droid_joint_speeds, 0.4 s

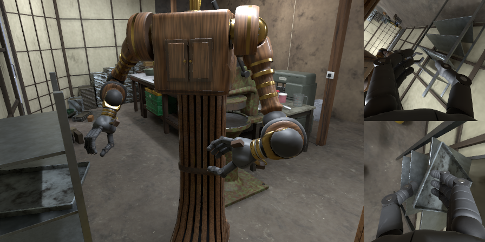R joints -41 43 140 7 -61 64, 366 -327 1012, 61 -5 -79, 70 -42 57, 27, tips 0 -24 145, 23 22 147, 0 22 147, -23 22 147. L joints 9 18 98 -96 112 40, 422 147 1059, -29 -83 -47, 87 -3 -49, 46, tips 0 33 145, 23 -31 146, 0 -31 146, -23 -31 146. Torso joints 924. Camera 1093 245 1426, -91 -27 -33, -28 96 -3

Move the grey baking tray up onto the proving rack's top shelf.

[0.25, -0.92, -0.12, -0.52, -0.45, -0.27, 0.78, 0.000, 0.000, 0.000, 0.000, 0.000, 0.000, 0.000, 0.000, 0.000, 0.000, 0.000, 0.000, 0.07, -0.29, -0.48, -0.12, -0.02, 0.23, 0.64, 0.000, 0.000, 0.000, 0.000, 0.000, 0.000, 0.000, 0.000, 0.000, 0.000, 0.000, 0.000, 0.000]
